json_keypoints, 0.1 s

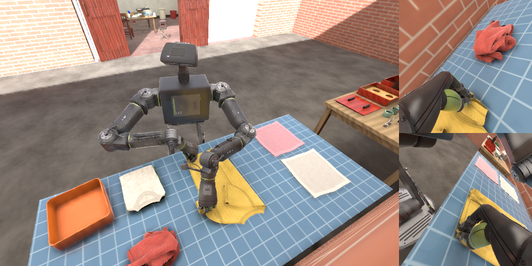R 314 -12 803, 1 -6 -100, -19 98 -6, 0, tips 15 36 124, 22 48 125, 6 47 126, -13 47 122, -28 49 109. L 622 2 827, -1 -7 -100, -99 17 0, 0, tips 13 -40 125, 22 -49 125, 2 -49 125, -12 -47 122, -28 -49 109. Base. Camera 984 -68 1607, -73 12 -68, 16 99 0
{"right": {"points": [312.8, -4.3, 922.5, 315.9, -21.6, 803.4, 312.0, -2.0, 802.1], "thumb": [14.6, 35.7, 123.7], "index": [22.4, 48.0, 124.9], "middle": [5.8, 47.1, 125.7], "ring": [-12.6, 46.7, 121.9], "little": [-27.7, 49.3, 109.1]}, "left": {"points": [623.5, 10.9, 946.8, 612.0, 3.9, 827.1, 631.7, 0.6, 827.1], "thumb": [13.2, -40.2, 124.7], "index": [22.2, -49.1, 125.3], "middle": [1.8, -48.8, 125.4], "ring": [-12.4, -46.6, 121.8], "little": [-27.6, -48.8, 108.9]}, "base": [0.0, 0.0, 0.000]}

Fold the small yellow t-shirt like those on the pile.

{"right": {"points": [310.2, 2.9, 928.7, 314.1, -18.1, 810.2, 310.2, 1.5, 808.3], "thumb": [18.9, 65.0, 110.1], "index": [18.6, 31.8, 117.0], "middle": [5.0, 38.3, 121.0], "ring": [-12.6, 46.6, 121.9], "little": [-27.5, 49.9, 109.1]}, "left": {"points": [619.1, 33.1, 963.5, 607.4, 20.2, 844.3, 627.2, 18.1, 844.3], "thumb": [18.4, -73.7, 108.6], "index": [18.5, -30.8, 116.8], "middle": [4.4, -39.4, 120.4], "little": [-27.5, -48.7, 108.9]}}
